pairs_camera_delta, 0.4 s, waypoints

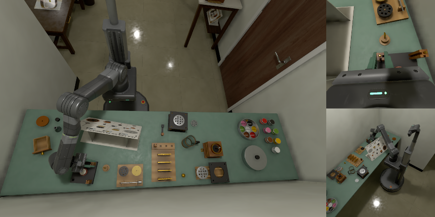R -471 370 1014, 50 37 78, -8 92 -38, 20. Base. Camera 2003, 14 -37 -92

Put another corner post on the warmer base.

position x=+0 y=+0 z=+0 rotation rx=+0.0 ry=+0.0 rz=+0.3 grip=+14 | base forward=+0 left=+0 turn_left=+0.0
